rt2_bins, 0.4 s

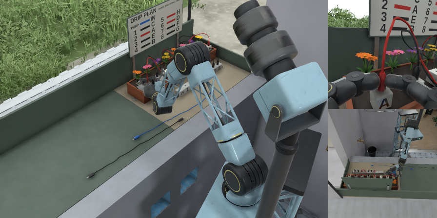R 785 -487 1053, 72 -69 -6, -69 -73 2, 6, tips 0 -16 157, 30 95 176, 0 13 160, -30 102 174. Camera -88 957 2276, 36 -67 -65, -88 -47 0

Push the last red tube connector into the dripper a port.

0 128 128 123 128 128 128 255 128 128 128 128 128 128 128 128 128 128 128 128
